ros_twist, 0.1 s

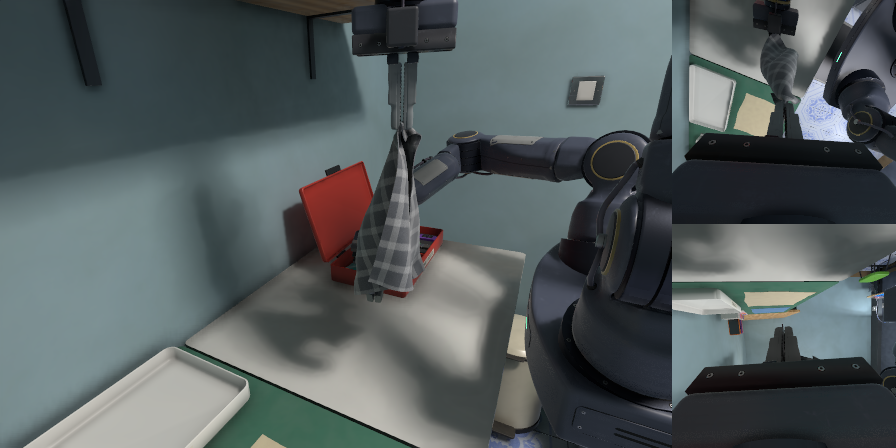R 403 146 124, -20 89 -40, -97 -22 -1, 2. L 349 186 406, 0 -1 -100, -95 -30 0, 3. Base. Camera 190 631 451, 47 -81 -36, -87 -49 -4

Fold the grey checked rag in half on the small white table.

right_twist: {linear: {x: -0.021, y: -0.155, z: 0.021}, angular: {x: -0.45, y: -0.14, z: 0.11}}
right_gripper: {position: 0.000}
left_twist: {linear: {x: -0.080, y: 0.040, z: -0.085}, angular: {x: 0.00, y: 0.00, z: 0.00}}
left_gripper: {position: 0.005}
cmd_vel: {linear: {x: 0.000, y: 0.000}, angular: {z: 0.00}}
